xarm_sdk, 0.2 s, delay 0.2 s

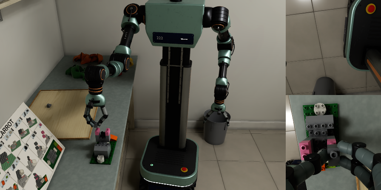R 671 -273 964, 15 -3 -99, 13 -99 5, 9, tips 0 -13 145, 12 13 146, -12 13 146. L 66 300 637, 0 0 -100, 0 -100 0, 126, tips 0 75 145, 12 -74 147, -12 -74 147. Base. Camera 1631 172 1681, -85 -20 -49, -22 98 -2
right.set_servo_cartesian([670.7, -273.4, 963.9, 177.1, -8.3, 7.7])
right.set_gripper_position(63)
right.move_thumb(0.0, -13.2, 144.6)
right.move_index(11.5, 13.4, 146.0)
right.move_middle(-11.5, 13.0, 146.4)
left.set_servo_cartesian([66.4, 299.9, 636.9, 179.9, 0.3, -0.2])
left.set_gripper_position(850)
left.move_thumb(0.0, 75.1, 145.4)
left.move_index(11.5, -74.1, 146.5)
left.move_middle(-11.5, -74.1, 146.5)
base.move(0.0, 0.0, 0.0)

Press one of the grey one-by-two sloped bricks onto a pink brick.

right.set_servo_cartesian([670.5, -272.3, 945.8, 175.9, -8.1, 7.9])
right.set_gripper_position(0)
right.move_thumb(0.0, 10.3, 131.7)
right.move_index(11.5, -6.5, 137.1)
right.move_middle(-11.5, -6.5, 136.9)
left.set_servo_cartesian([66.1, 299.9, 636.8, 179.9, 0.3, -0.2])
